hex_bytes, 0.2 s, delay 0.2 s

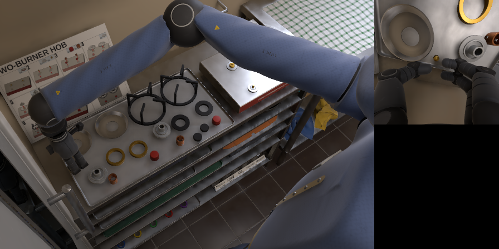R -350 1176 571, 0 100 0, 71 0 -71, 19, tips 0 -22 158, 15 20 160, -15 20 160. Base. Camera 1229, 4 85 53, 100 -4 0

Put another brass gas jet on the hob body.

7FA8048167EB7F7750E05800800800800800800800800800800800800
